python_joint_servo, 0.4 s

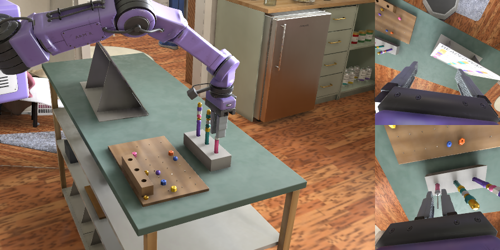R joints 118 34 16 68 -20 -63 31, 619 -415 117, 0 0 -100, 23 97 0, 22. L joints 148 -1 36 72 10 -95 63, 563 43 402, 0 0 -100, 0 100 0, 94. Torso joints 801. Base. Camera -214 -1241 721, 58 68 -45, 77 -64 4
right.servo_j([2.062, 0.588, 0.287, 1.185, -0.356, -1.100, 0.538])
right.gripper.move(0.022)
left.servo_j([2.575, -0.014, 0.623, 1.263, 0.166, -1.656, 1.102])
left.gripper.move(0.094)
torso.move(0.801)
base.move(0.000, 0.000, 0.000)

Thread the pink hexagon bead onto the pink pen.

right.servo_j([2.287, 0.605, 0.173, 1.627, -0.558, -0.882, 0.651])
left.servo_j([2.573, -0.013, 0.622, 1.262, 0.165, -1.655, 1.101])
